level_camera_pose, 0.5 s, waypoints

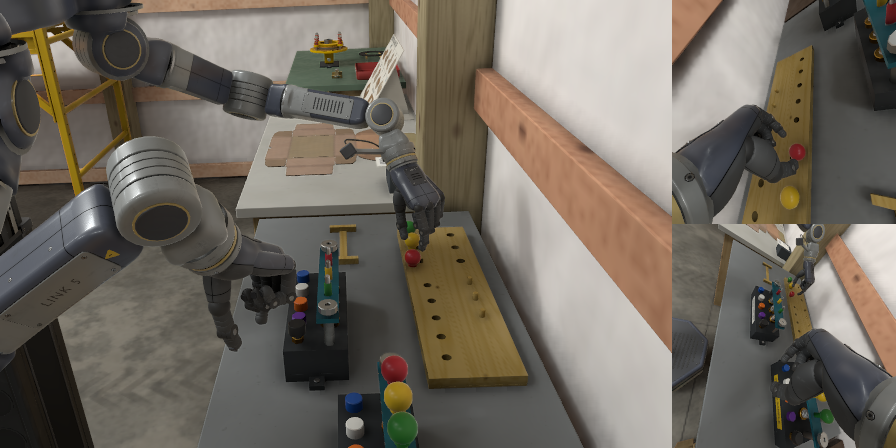R -114 384 555, 0 100 0, 47 0 88, 21, tips 15 22 124, 15 72 125, 6 43 74, -10 40 66, -21 39 60. L 125 520 1018, 0 100 0, -50 0 87, 25, tips 15 -19 124, 15 -74 125, 6 -43 74, -10 -41 66, -21 -39 60. Base. Camera 598, -2 43 90, 100 4 0
R472596389500600500547500588021t500500500i500500500m500500500r500500500l500500500 L531630505500600500450500587025t500500500i500500500m500500500r500500500l500500500 B500500500

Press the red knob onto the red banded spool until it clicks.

Rt499500500r500499499l500500499 L531631505500600500450500587025m500500499
